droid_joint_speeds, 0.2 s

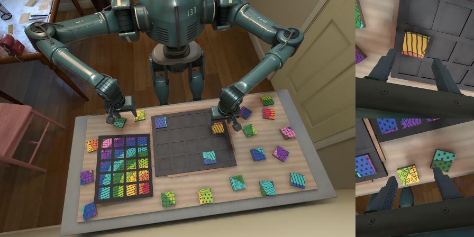R joints 120 57 -124 113 -78 78 49, 418 -272 136, -1 -1 -100, 0 -100 1, 63. L joints 95 33 -99 91 -86 84 57, 499 141 108, 1 1 -100, -1 -100 -1, 63. Torso joints 462. Base. Camera 776 -57 820, -41 1 -91, 12 99 -4

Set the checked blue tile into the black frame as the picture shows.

[0.00, 0.00, 0.00, 0.01, 0.00, 0.00, 0.01, 0.42, 0.00, 0.01, 0.00, 0.01, 0.00, 0.00, 0.00, 0.42, 0.000, 0.000, 0.035, -0.20]
